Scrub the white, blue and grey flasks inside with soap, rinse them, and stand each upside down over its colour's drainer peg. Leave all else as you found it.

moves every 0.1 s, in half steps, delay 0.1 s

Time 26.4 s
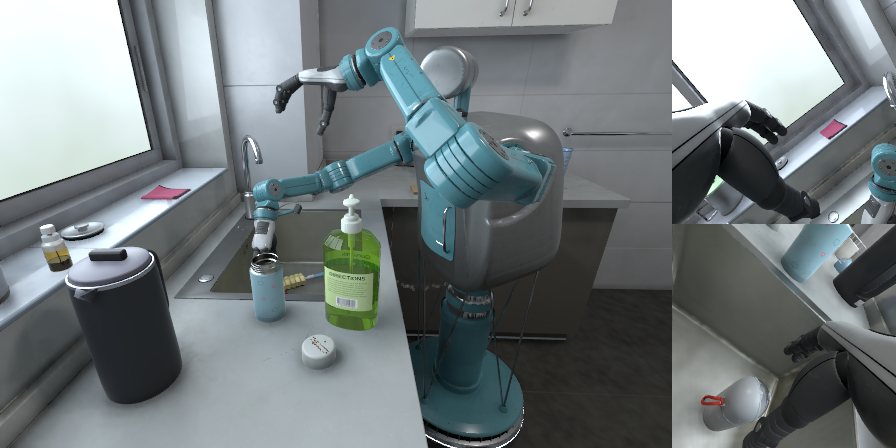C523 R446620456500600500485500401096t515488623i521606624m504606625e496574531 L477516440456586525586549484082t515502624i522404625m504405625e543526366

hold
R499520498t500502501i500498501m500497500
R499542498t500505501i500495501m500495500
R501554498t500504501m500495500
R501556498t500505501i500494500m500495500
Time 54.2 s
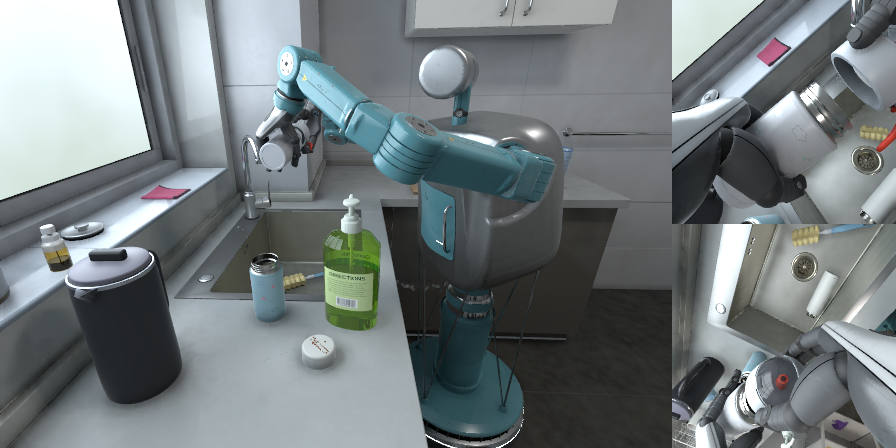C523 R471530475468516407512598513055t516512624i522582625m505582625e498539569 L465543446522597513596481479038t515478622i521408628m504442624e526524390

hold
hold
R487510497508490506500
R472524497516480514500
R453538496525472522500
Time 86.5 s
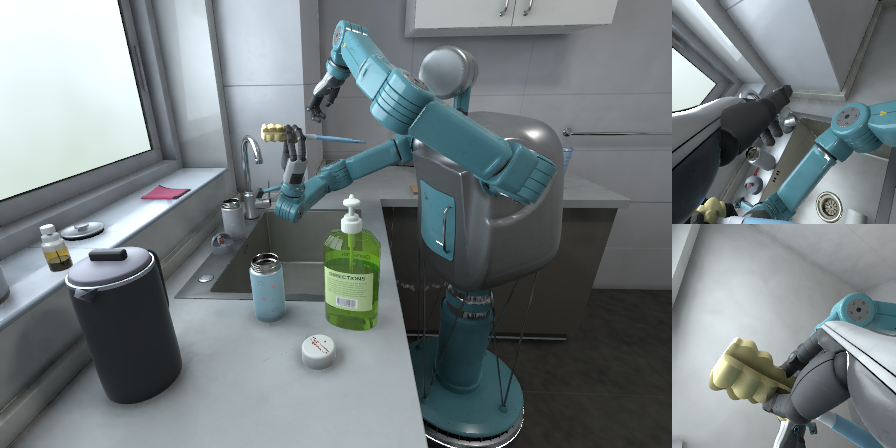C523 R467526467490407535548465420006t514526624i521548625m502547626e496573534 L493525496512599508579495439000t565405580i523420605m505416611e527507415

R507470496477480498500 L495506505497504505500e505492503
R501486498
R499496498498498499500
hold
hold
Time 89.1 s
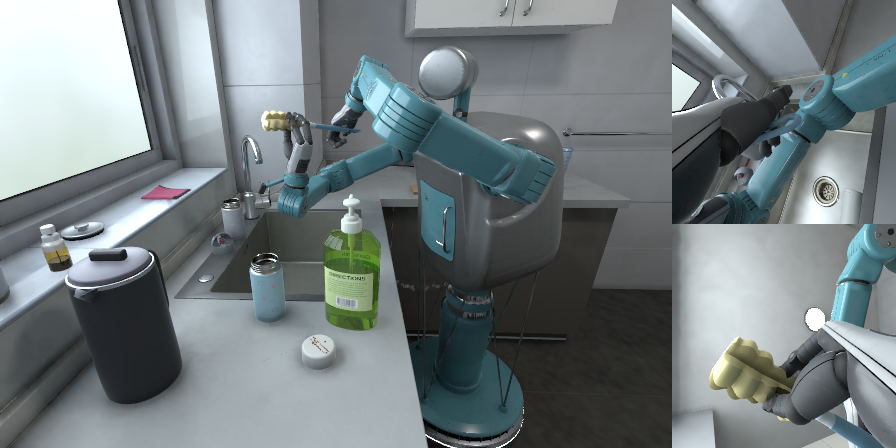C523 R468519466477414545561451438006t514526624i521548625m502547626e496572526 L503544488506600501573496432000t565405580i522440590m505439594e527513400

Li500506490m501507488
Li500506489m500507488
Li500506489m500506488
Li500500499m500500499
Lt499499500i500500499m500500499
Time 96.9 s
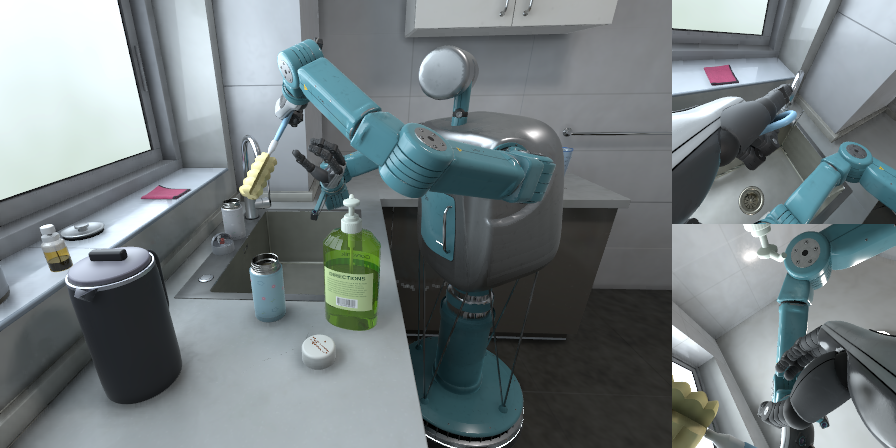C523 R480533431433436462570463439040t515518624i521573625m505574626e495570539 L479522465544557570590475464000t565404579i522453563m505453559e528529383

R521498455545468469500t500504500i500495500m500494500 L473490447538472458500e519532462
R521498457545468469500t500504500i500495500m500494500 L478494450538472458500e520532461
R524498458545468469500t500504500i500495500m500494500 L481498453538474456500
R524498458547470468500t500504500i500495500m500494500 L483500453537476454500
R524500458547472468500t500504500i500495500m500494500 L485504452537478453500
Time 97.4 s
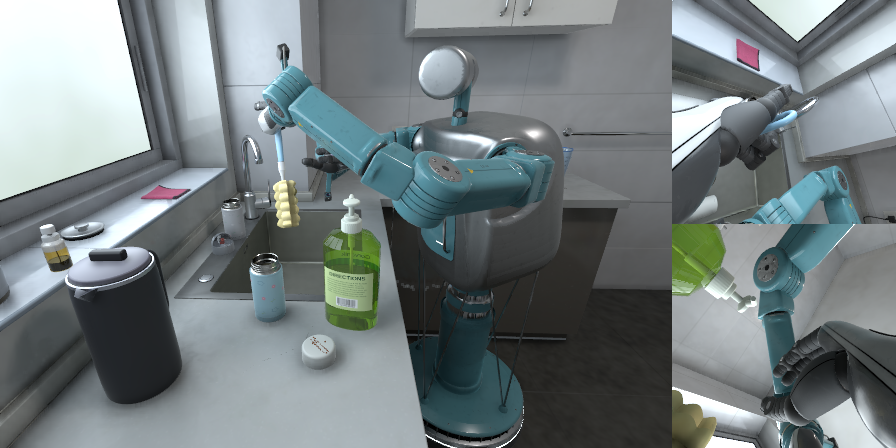C523 R487534417440484422578468447024t515525624i521564625m505564626e491552540 L470517452533506594583450474000t565404579i522453563m505453559e533538373

R526498458547474468500t500504500i500495500m500494500 L487510452535480453500
R526498460549474468500t500504500i500495500m499494499 L487516454534484451500
R529498461549476468500t500505500i500495500m499494499 L485524452533488447500
R529496463549478468500t500505500i500495500m500495500 L483532453531490446500
R530498467548480470500t500505500i500494500m500496500 L481542455529496448500
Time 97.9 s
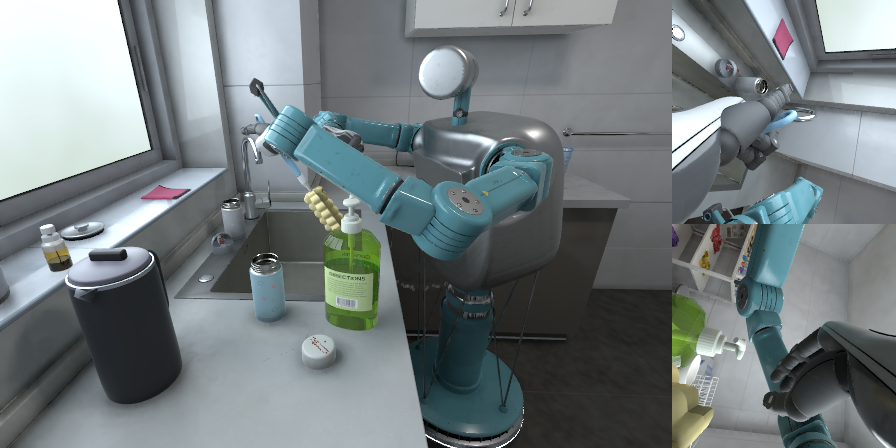C523 R494536405464536414581466452010t515531624i521557626m504554625e492530529 L465519439510465593559426466000t565404579i522453563m505453559e539548366

R529498469542482472500t500505500i500495500 L483546459527500453500e504544501
R523500477533486478500t500505500 L485544469521502463500e498544509
R517500485524490483500t500505500 L488534478513502473500e495534512
R511498493512494491500t500505500 L493518491506502486500e496518509
Rt500505500
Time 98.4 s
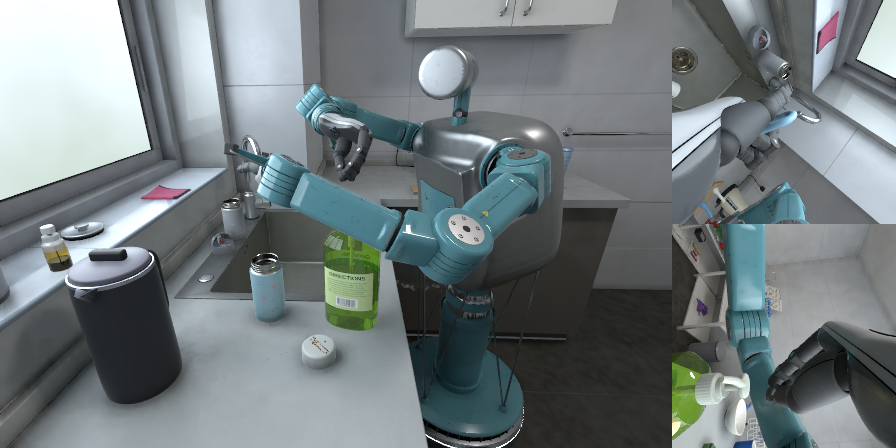C523 R502537399488569429580465452000t515538624i521551626m504551625e499521512 L460529429491446584529418450000t565404579i522453563m505453559e541558366

R498502501500500500500t500505498i500496498m500498499 L500500500
Rt501516494i499488495m501495498
Rt501509496i500492497m501497499
R500500500t501502499i500497499m500500501
R500508492m500501500 L499500488
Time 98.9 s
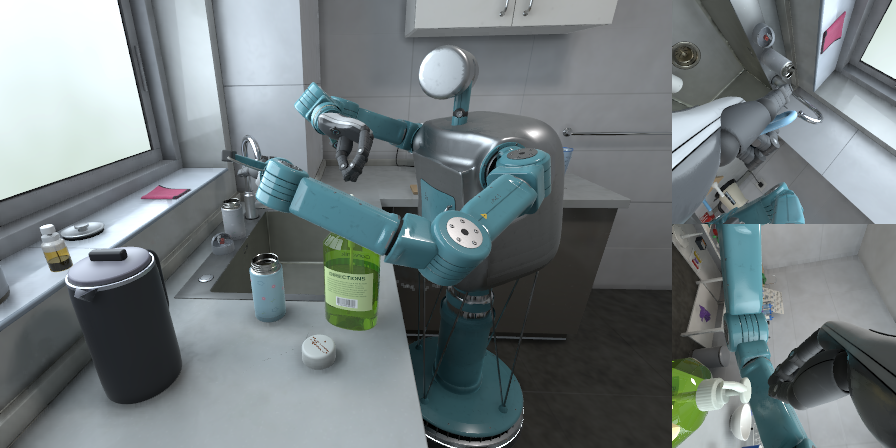C523 R502537399489571430580464452000t515542624i521550625m504549624e499521511 L460529428490445583527418449000t565404579i522453563m505453559e540559367

R500524479t500502499i499498499 L501500465
R501534475 L502500448
R502532479i500498499 L501500444
R499528490 L501500458
R499528496 L501500481
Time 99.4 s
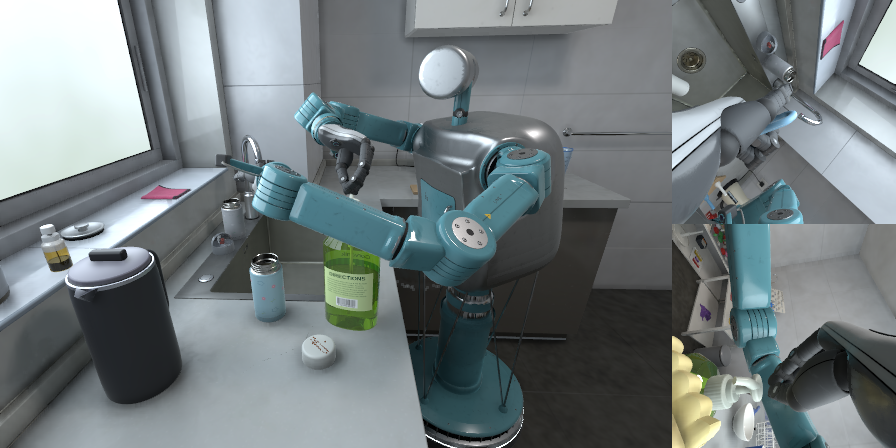C523 R503543394490571430580464452000t515541624i521551625m504550625e500525507 L460529419490445583527418449000t565404579i522453563m505453559e542558365

R500528500
R500532500t501505499i499493498m500497500
R500530500
hold
Rt502505499m500498499
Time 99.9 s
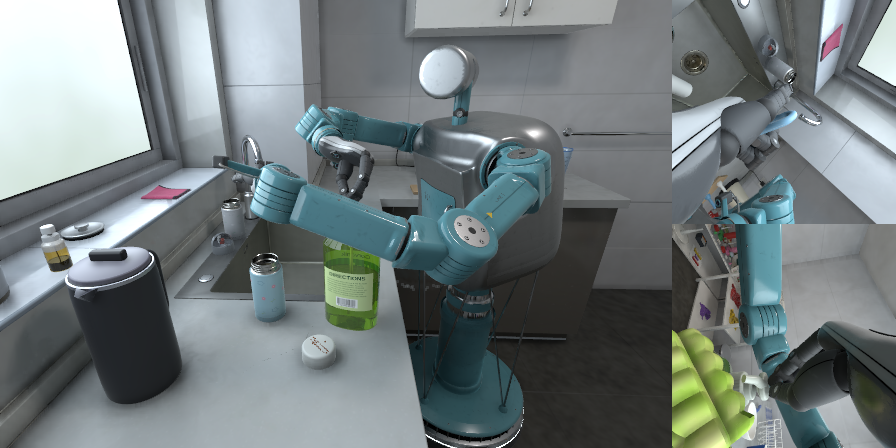C523 R503548394489570429580464452000t514542624i521551626m504549625e499528507 L460529417491445583527418449000t565404579i522453563m505453559e542558365

hold
R501508498
R501494498
R501482498
R501476498 L499500498
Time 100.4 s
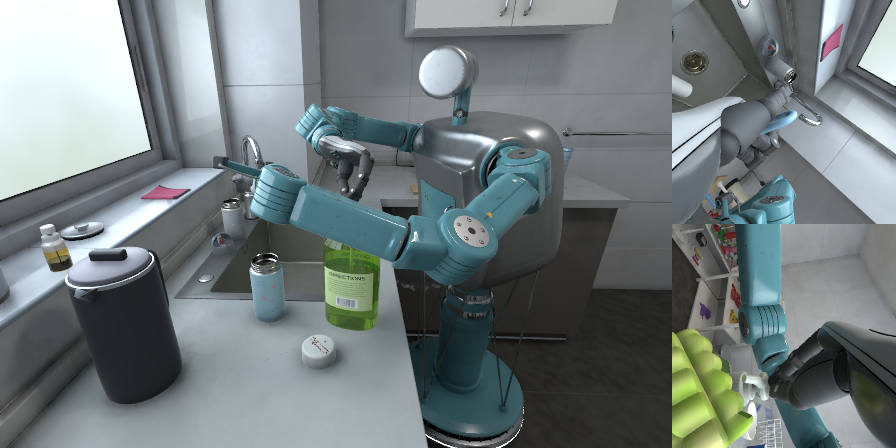C523 R503546394489570429580464452000t514542624i521551626m504549625e499527507 L460529417491445583527418449000t565404579i522453563m505453559e542558365

R499480498
R500488500t501504498i500497498m500500499
R501500502t501505498i499496498m500500499
R500512500t502508498i499495498m500499499
R500522500t502509497i499493498m500498499
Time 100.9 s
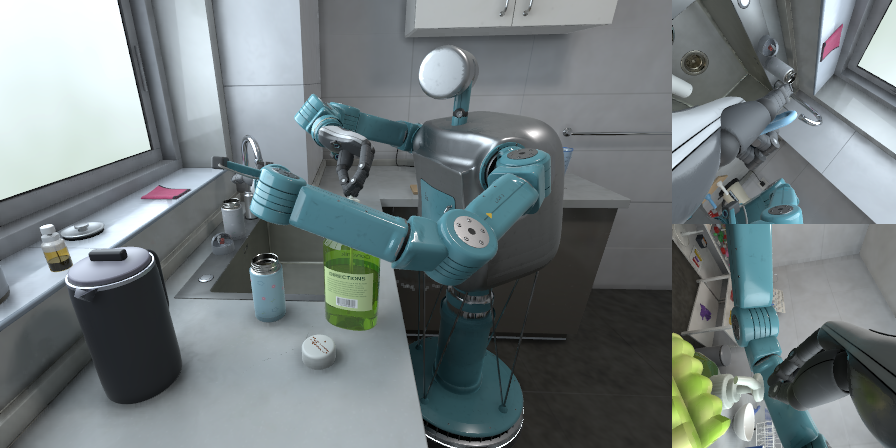C523 R503543394489571430580464452000t514542624i521550625m504549625e500525506 L460529417491445583527418449000t565404579i522453563m505453559e542558365

R500524500t502510497i499492497m500497499
R500526500t502506498i499491497
R500530500t502504498i500492497
R500528500
Rt502504499
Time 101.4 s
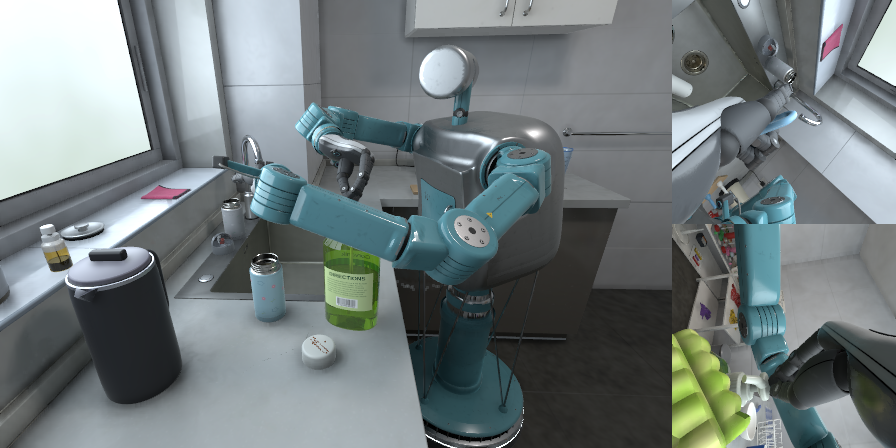C523 R503547394489570429580464452000t514543624i521551626m504549625e499528507 L460529417491445583527418449000t565404579i522453563m505453559e542558365

hold
hold
R501506502
R502488508
R502470516
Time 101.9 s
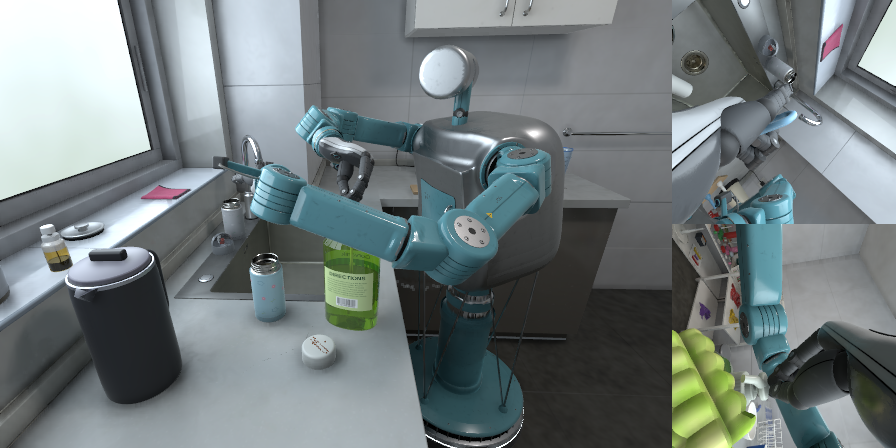C523 R503547394489570429580464452000t514542624i522551626m504549625e498528507 L460530417491445583527418449000t565404579i522453563m505453559e542558365

R503458520
R501452520
R502452516i499496498m500500499
R503466512t501506498 L500500508e495508505
R502484506t502508497i498495498m500499499 L501500525e494514508
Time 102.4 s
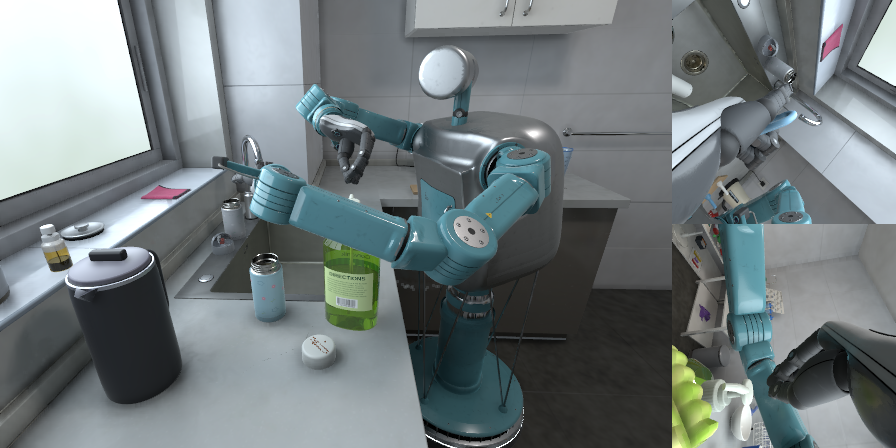C523 R503537399489571430580464452000t514542624i522549625m504549625e499521511 L460529417491445583527418449000t565404579i522453563m505453559e542558365

Rt502509496i498493497m501498499 L501502543
Rt502510496m501497499 L501500556
Rt502507498i499493498m500498500 L501500556
Rt501501500i500498499m499500500 L503500547
Rm499500500 L502500531
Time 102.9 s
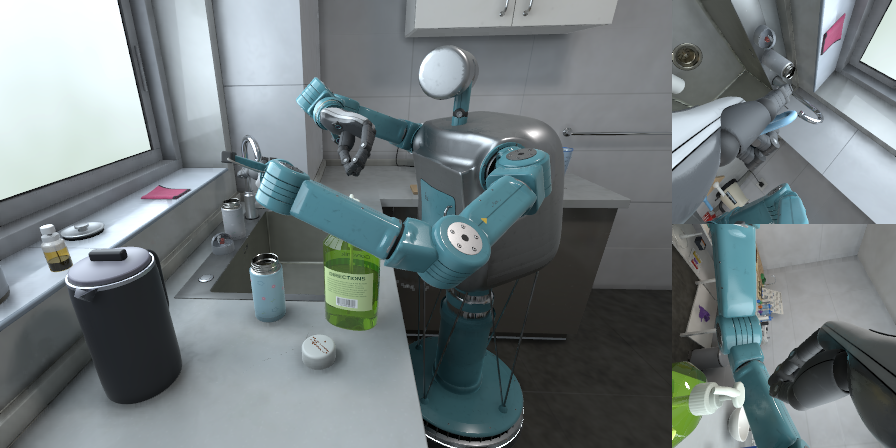C523 R504535399489571430580464452000t514543623i521551626m504549625e499520511 L461529428491445583527418449000t565404579i522453563m505453559e540561367

Rt501501499m501500500
Ri500498499
hold
hold
R491508521494500502500t501500500i501500500m500502500
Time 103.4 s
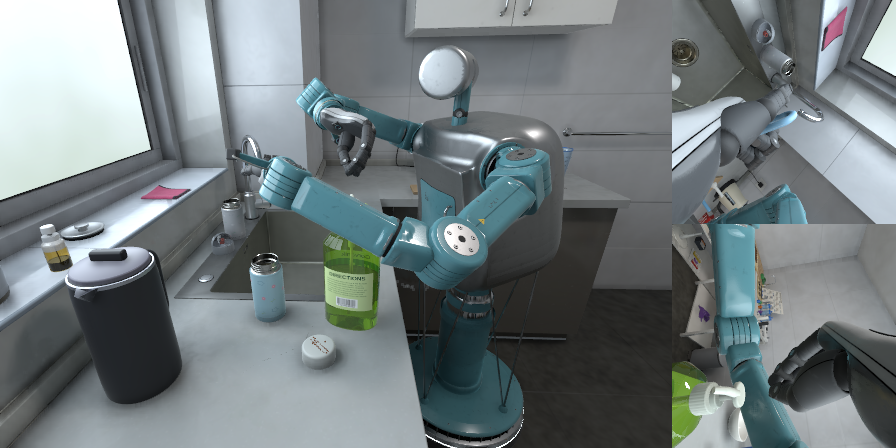C523 R504535399489571430580464452000t514541623i521551625m505550625e499520511 L461529432491445583527418449000t565404579i522453563m505453559e540562368

R484516546487502504500t500490501i501510502m499511501
R473526574478504504500t500481501i500520501m499519501
R468534594472504505500t500479500i499521500m500521500
R467540607471508506500t500485500i499515499m500515499
R469542612469510508500 L498496501
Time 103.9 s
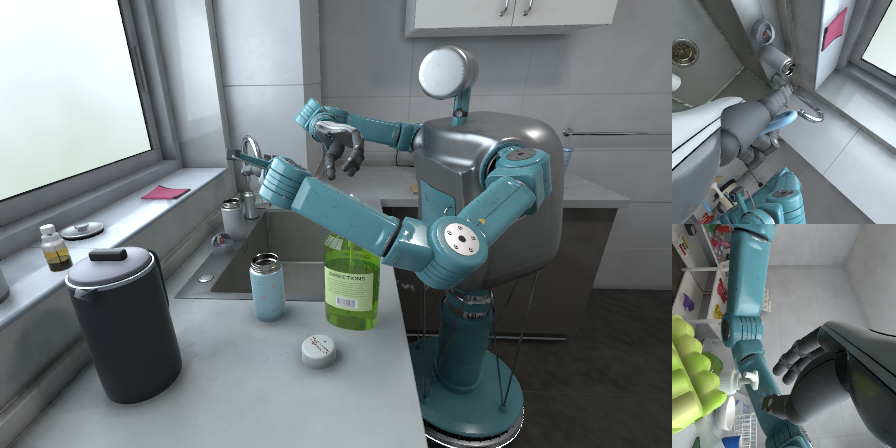C523 R497540416484557419580459456032t514523624i521570626m504570626e492529530 L461530431490445583527418449000t565404579i522453563m505453559e540562368

R470544616469512508500t501498500m500503500 L494476502
R472544616471516508500 L492452500
R474544615474518509500 L494424500494502508500
R475542613475520509500 L497410497484502519500
R475542613475524509500 L502424499474504534500
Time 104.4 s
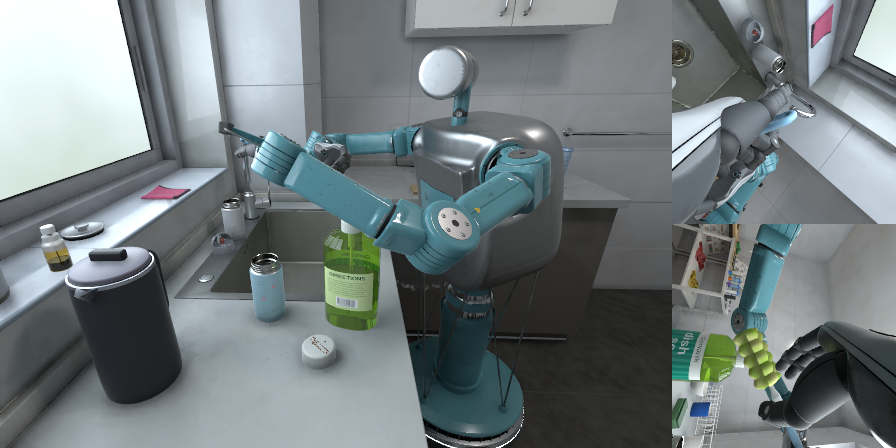C523 R489550446468532411577454456041t515519624i521575626m504575625e496554565 L459518431493448585530418452000t565404579i522453563m505453559e537556370

R476542615477528508500 L509450502467508546500
R477542614479530508500 L511472503464514551500
R477542612483534507500 L511486503467518553500i500500498m500499498e487452520
R475540606487536506500e608542568 L509498504468520550500
R474536602489538507500e603520559 L510506499470520550500
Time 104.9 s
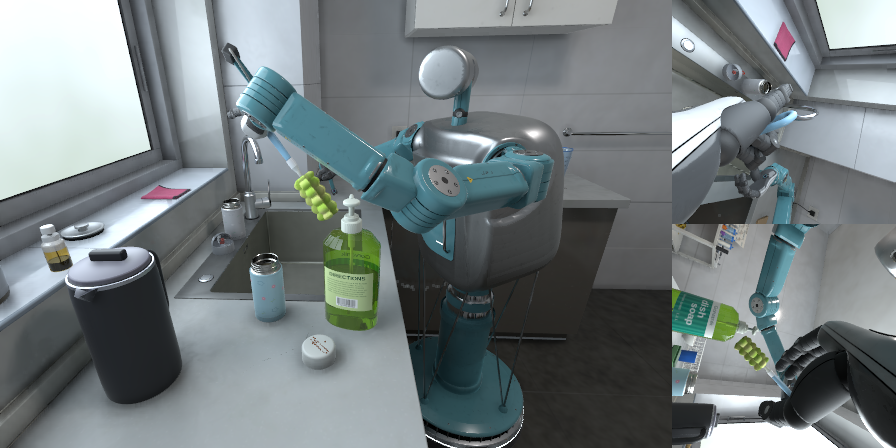C523 R482561477442513419566451444041t515519624i521575626m504575625e521575590 L463509432520477595560426470000t565404579i522453563m505453559e532540375

R469534600493540506500e597506550 L510514499470522548500
R465534601497544503500e592502541 L510520499470526548500m500499498
R459532600501548502500e588510528 L508526498470528548500
R451534601504552501500e585522514 L507528496468530550500
R442532599508556498500 L507528496468532550500i501499497
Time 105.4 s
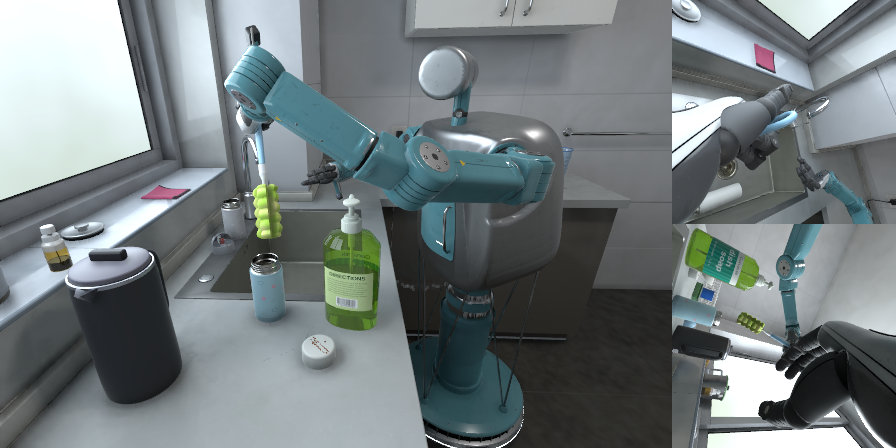C523 R473569504416509447543452424041t515519624i521575626m504575625e546577603 L466515431543518589582450470000t565404580i522453564m505453559e529533381

R436532599511560493500 L506528498468534548500i501498495m501498495
R428530592516562489500 L503528495467534546500
R422526586519560485500 L502528493467534546500
R417518577521556478500 L502526493467536544500i500499495
R417512568525552470500e432470502 L500526492466538543500
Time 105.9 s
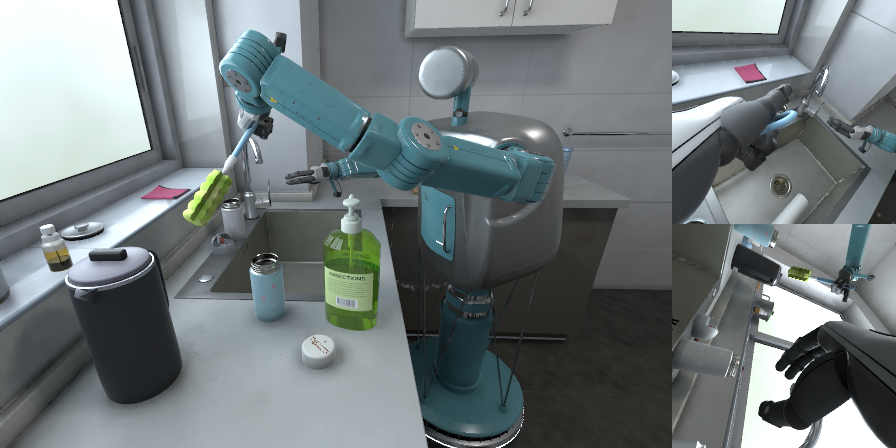C523 R455577529402521497495463407041t515519624i521575626m504575625e556583602 L467525429549561562586477455000t565404579i523453563m505453559e527526388

R424500562528544465500 L496524493466538543500i500499496m500498496
R434490562529532461500 L493524491466540543500
R451486557523522465500e439426506 L493520489466542541500
R469486546517512470500e462458498 L492518488464542537500
R484492525509504481500 L491518488464542535500
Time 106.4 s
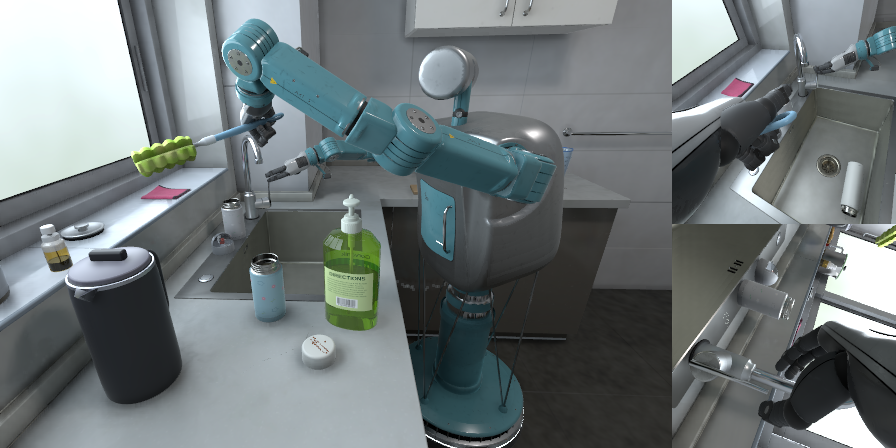C523 R439577546417545533460493409041t515519624i521575626m504575625e538566604 L466532425535591522571489430000t565404579i522453563m505453559e526521394

R494494510 L488516487464544535500
L488514485463546533500
L488512485462548529500
L485510483461548525500
L485510481463548523500
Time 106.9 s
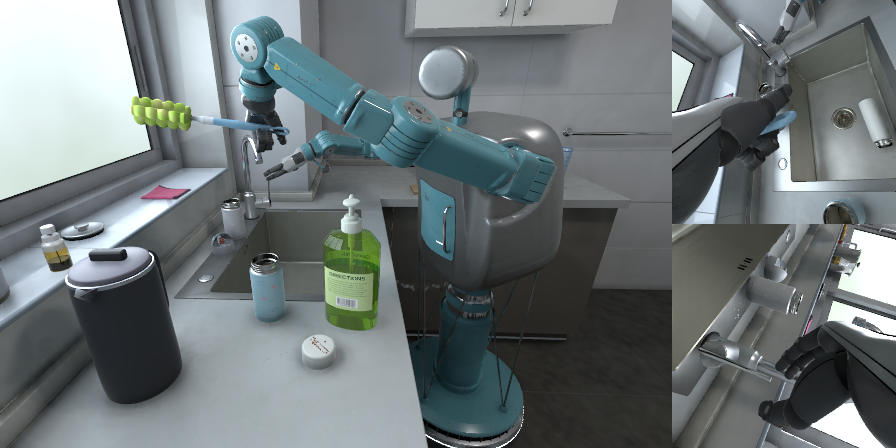C523 R438576548420548535459498409041t515519624i521575626m504575625e535564603 L461536419507598480541479411000t565404579i522453563m505453559e525519397

L486508479462550521500
L485506477462550519500
Re500502500 L483502476461550515500e504490501
L483500476460550513500
L485498475460552511500i500499498m501499498
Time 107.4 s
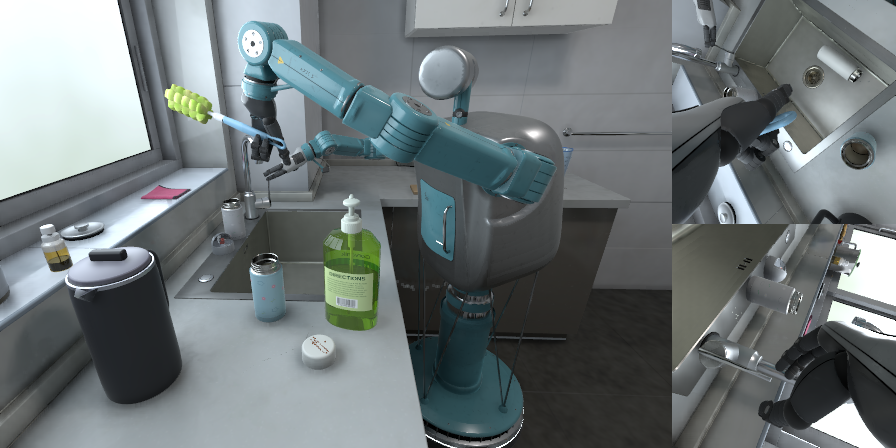C523 R438576548420548535459498409041t515519624i521575626m504575625e535564603 L456537412475584451506451413000t565404579i522453563m505453559e525517399

L484498473459552509500
L482496472458550507500
L482494472458550505500m500499498
L481492470458550505500
L481492470457550503500
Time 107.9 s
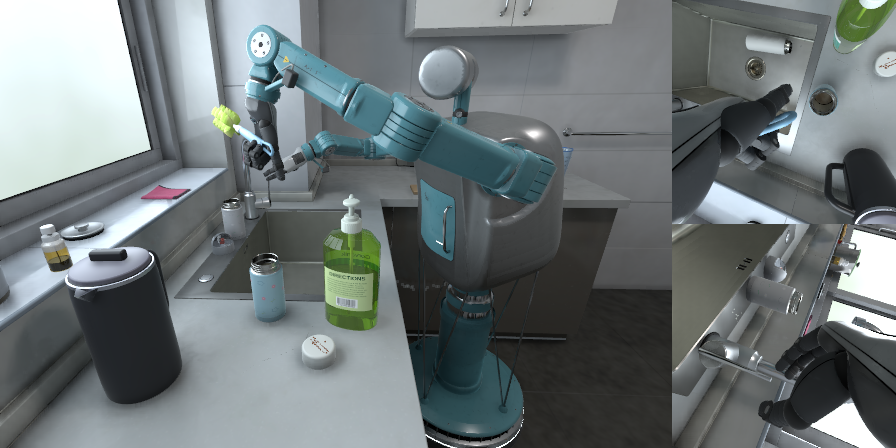C523 R438576548420548535459498409041t515519624i521575626m504575625e535564603 L450535405444560443475422443000t565404579i522453563m505453559e526517397

L480492472459548503500
L480492472461546502500
L483492478467538501500i501499494m500498495
L489494482475528501500
L493496491485516500500
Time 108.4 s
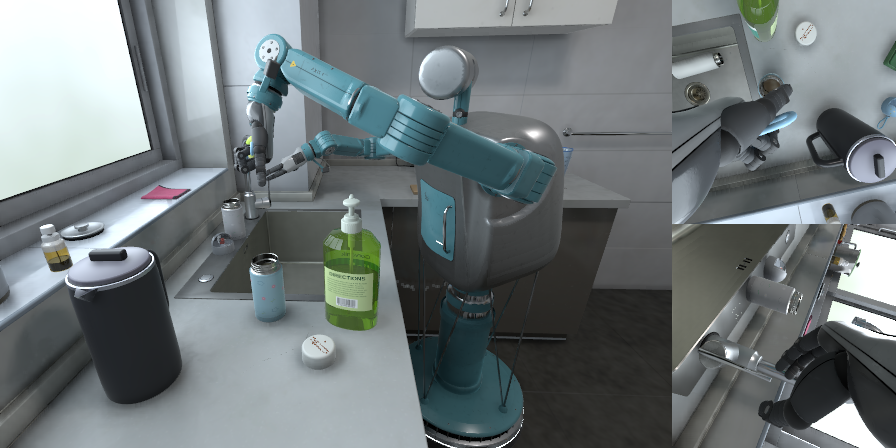C523 R438576548420548535459498409041t515519624i521575626m504575625e535564603 L444533398421540454462409486000t565404579i523453563m505453559e528517392

hold
hold
L500500500i500499496
hold
R490510503
R475524509 Lm501498496
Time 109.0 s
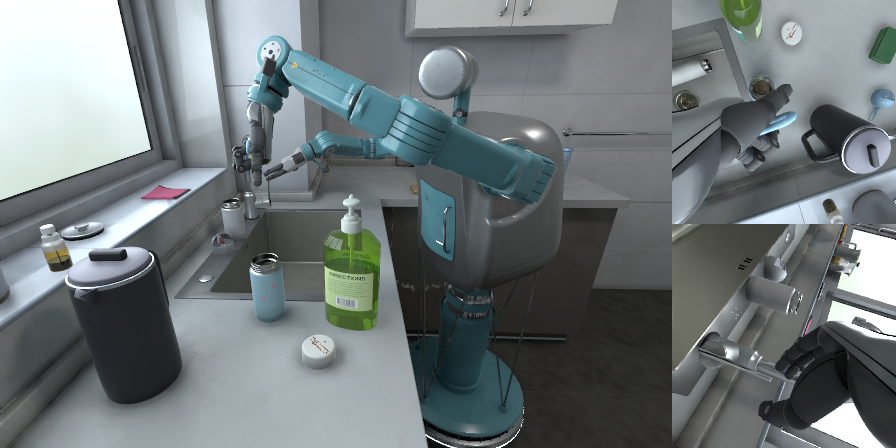C523 R438576548420548535459498409041t515519624i521575626m504575625e535564603 L443532397419538455461408492000t565404579i523453562m504454558e528517391

R471534514
R475536515499500502500
R494528514496500509500
R514516515494502516500
R528510513495500518500
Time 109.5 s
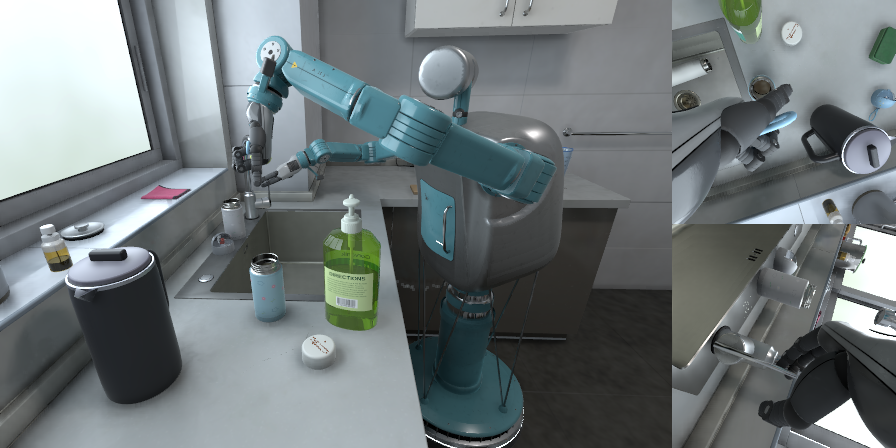C523 R432584551418547535459496409041t515519624i521575626m504575625e536568602 L443532397419538455461408491000t565404579i522453562m505454558e528517391

R534508509495500518500
R529510509492500517500i500497499
R527510509492500517500i500493499
R525512508494500516500i500492499
R522514506496500516500i500490499m500499500
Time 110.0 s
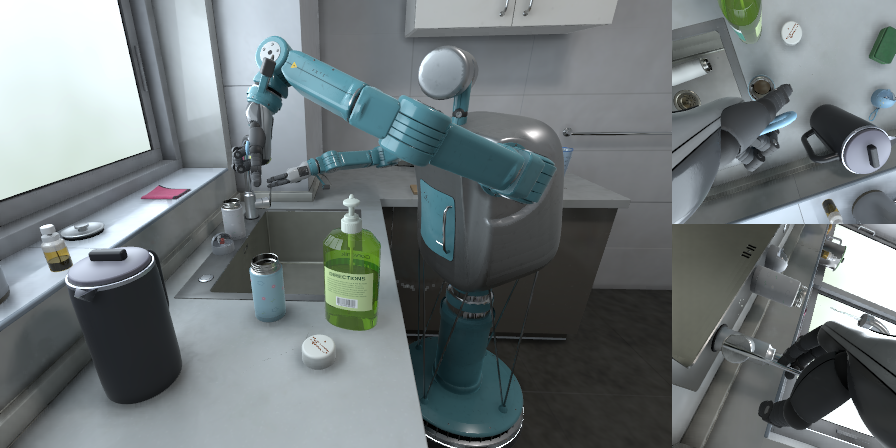C523 R439585554412535532460483410044t515519624i521581626m504575626e547574605 L443532397419538455461408491000t565404579i522453562m505454558e528517391

R521516507496500516500i501489498
R521516509494500514500i501488498
R517514508496500509500i501487498
Ri501487498
R512494497i500486498
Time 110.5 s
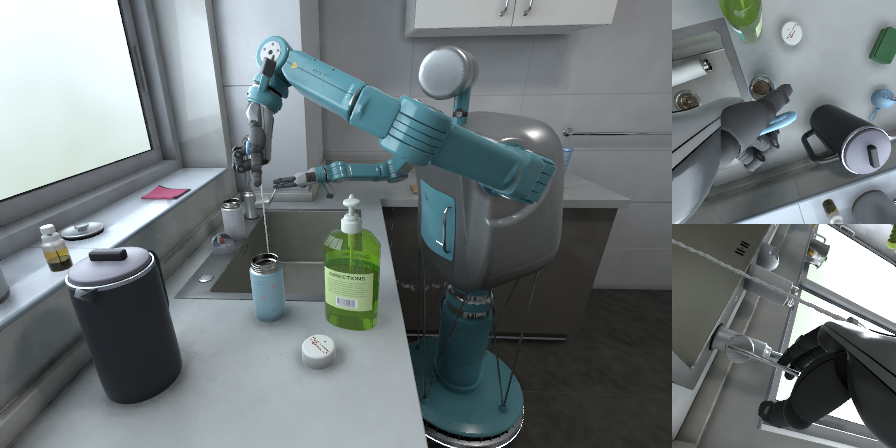C523 R443588556408524531463474411043t515519624i521579625m504574626e558587600 L443532397419538455461408491000t565404579i522453562m505454558e528517391

R521478492i500486498
R535468490i500486498
R541468491500500500500e523478515
R531478493
R513490496i500507501
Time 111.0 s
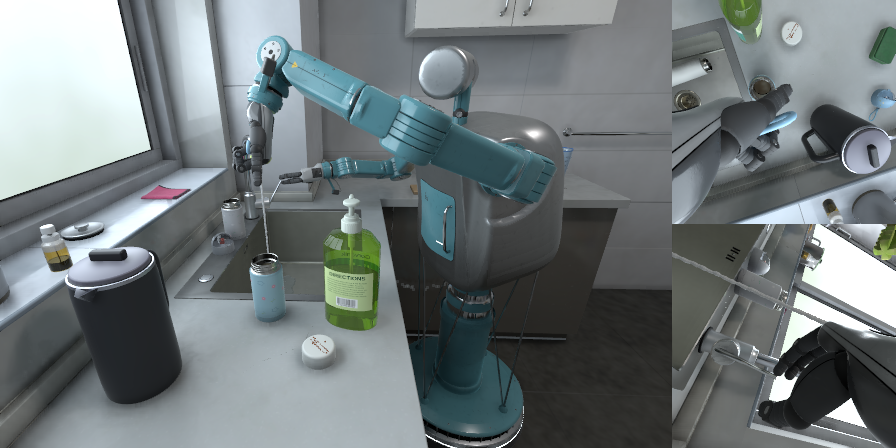C523 R450582554408524531463474411036t515519624i522565624m504574626e561584602 L443532397419538456461408491000t565404579i522453562m505454558e528517391

Ri499510502
hold
hold
hold
hold
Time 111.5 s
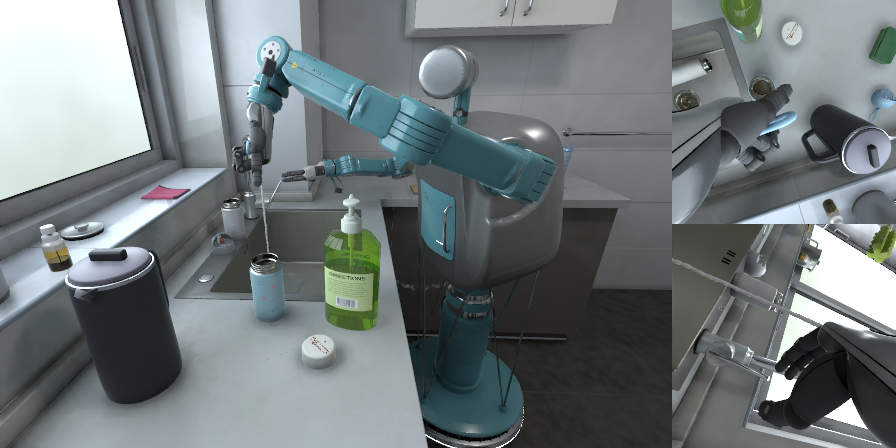C523 R452581553408524531463474411040t515519624i521573625m504574626e562583602 L443532397419538455461408491000t565404579i522453562m505454558e528517391

hold
hold
hold
hold
hold
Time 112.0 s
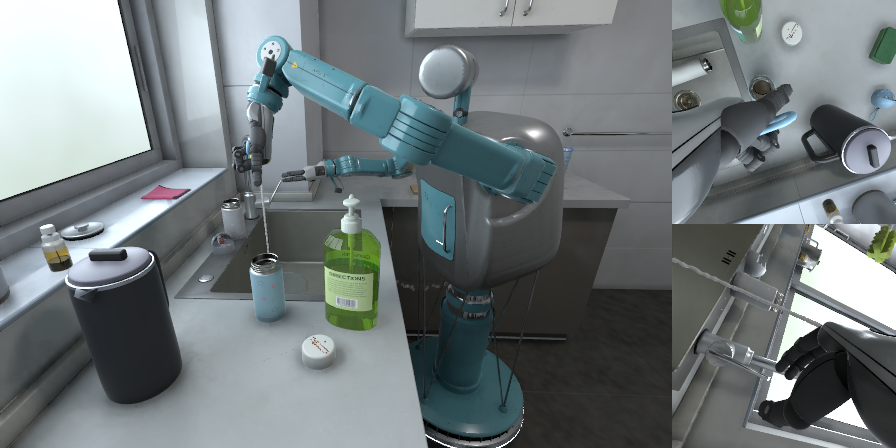C523 R452581553408524531463474411040t515519624i521574625m504574626e562583602 L443532397419538455461408491000t565404579i522453562m505454558e528517391

hold
hold
R496502485513498501500t500496501i500504500m500504500
R490506465528496503500t500491501i500510500m500509500
R485508446543494505500t500486500i500515500m500514500
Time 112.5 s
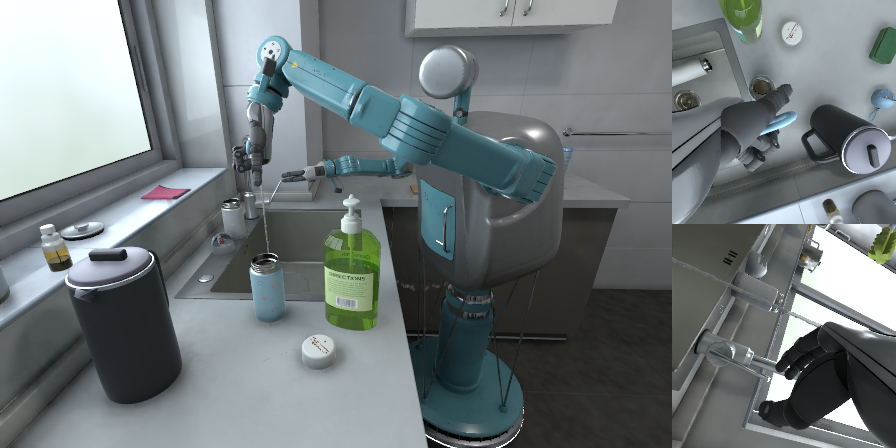C523 R451581552408523531464477410041t515518624i521574625m504575626e561582602 L443532397419538455461408491000t565404579i522453562m505454558e528517391

R484510436554492506500t500483500i500517500m500516500
R488508433562490506500t500482500i500516500m500517500
R490506434566488505500t500486500i500513500m500513500
R492504434567488502500
R493500436566488500500
